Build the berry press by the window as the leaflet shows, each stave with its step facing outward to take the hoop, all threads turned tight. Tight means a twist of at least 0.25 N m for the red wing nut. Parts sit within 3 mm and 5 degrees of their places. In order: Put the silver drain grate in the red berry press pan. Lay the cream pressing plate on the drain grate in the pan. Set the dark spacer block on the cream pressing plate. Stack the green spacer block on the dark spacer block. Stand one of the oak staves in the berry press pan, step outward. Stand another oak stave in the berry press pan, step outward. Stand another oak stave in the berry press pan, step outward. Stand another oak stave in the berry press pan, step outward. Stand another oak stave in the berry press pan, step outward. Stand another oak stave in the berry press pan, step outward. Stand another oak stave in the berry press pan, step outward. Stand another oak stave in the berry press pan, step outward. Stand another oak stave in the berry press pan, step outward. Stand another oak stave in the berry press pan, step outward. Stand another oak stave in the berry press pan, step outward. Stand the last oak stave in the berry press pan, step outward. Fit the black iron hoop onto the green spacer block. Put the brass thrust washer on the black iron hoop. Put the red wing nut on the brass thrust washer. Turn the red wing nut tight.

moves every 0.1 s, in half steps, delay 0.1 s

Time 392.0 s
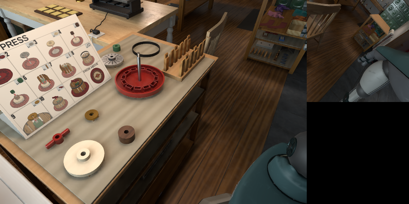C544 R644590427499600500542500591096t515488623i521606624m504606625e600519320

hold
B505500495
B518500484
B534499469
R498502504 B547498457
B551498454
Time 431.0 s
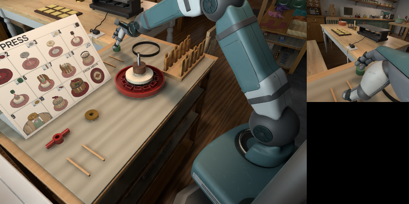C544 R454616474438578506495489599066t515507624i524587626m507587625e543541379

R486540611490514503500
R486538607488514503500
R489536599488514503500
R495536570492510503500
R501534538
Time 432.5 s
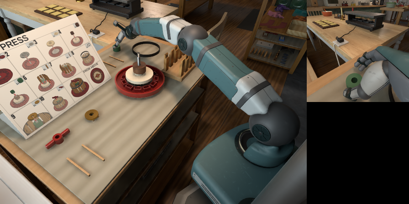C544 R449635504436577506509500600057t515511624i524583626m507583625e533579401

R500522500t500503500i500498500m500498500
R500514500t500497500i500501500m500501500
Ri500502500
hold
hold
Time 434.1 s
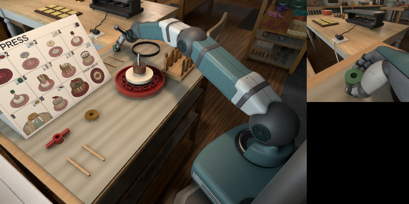C544 R450638504436577506509500600039t515518625i524569625m507573625e533580401

Rt501514497i499497499m500493498
Rt501519496i499495498m500491498
Rt501516497i499493498m500493498
Rt500510499i500494499m500495499
hold
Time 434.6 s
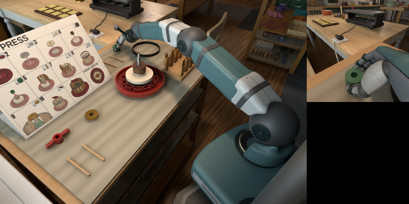C544 R450638504436577506509500600034t515521624i524570625m507571625e533580401

hold
R500480498t501511498i499495499
R502458494
R516434473
R530418450
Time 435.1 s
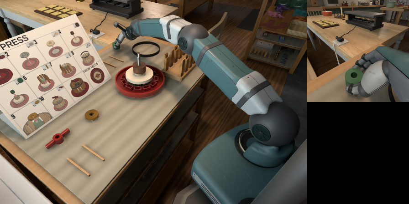C544 R450632503436577506509500600035t515521624i524570625m507571625e533577400

R539408435t501512498
R543408431500498498500t502513497i499494498m499494498
R543412429t502515497i499493498m499493498
R544410427500498498500t502516497i499492498
R544412425t501515497m500493498
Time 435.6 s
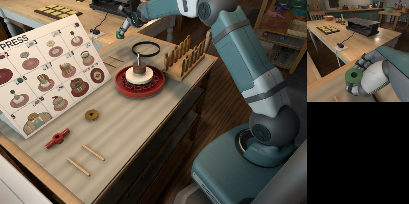C544 R461609486436577506508499600034t516521624i524570625m506571625e543548387

R544418421500498498500
R547428413498496498500
R549442405
R550462399498496498500
R550480393
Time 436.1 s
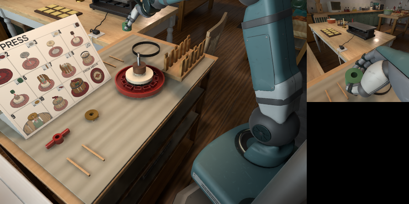C544 R473591463436577505506499600034t516522624i524570625m506571625e556528366

R548494389500494500500
R547504387498494500500
R536516390498492500500
R526528398498492500500
R513536427496494500500
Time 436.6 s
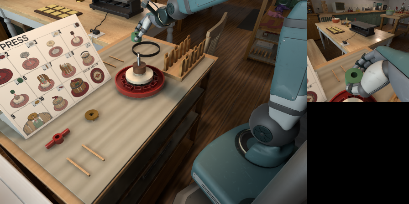C544 R485592435436577502501499600034t516522624i524570625m506571625e572519344

R503534460496496500500
R497524486t500513498i499493499m500494499
Rt500510498i499494499m500495499
hold
hold
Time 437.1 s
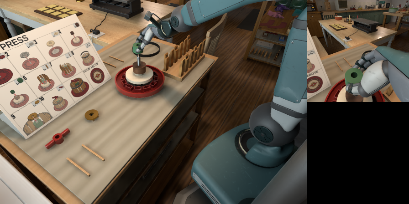C544 R487597427436577499499500600035t515521624i524570625m506571625e575519340

R498508498501494492500
R498516498501488484500
R498522500501490486500
R498528500
R500544500
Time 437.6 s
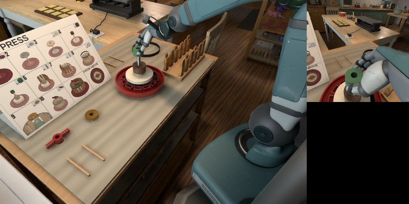C544 R486602427443582496493500600035t515521624i524570625m506571625e573519342

R500556500
R500552500
R500536500
R502518500
R500506500
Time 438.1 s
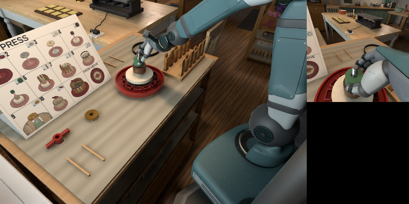C544 R486613427442582496493500600034t515521624i524570625m506571625e569520347

R500500500
hold
Rt501508499i499496499m500496499
Rt500503500i500499500m500499500
Rt500499500i500501500m500501500
Rt500497500i500503500m500503500
Rt500495500i500505500m500505500
Rt500490500i500512500m500511500
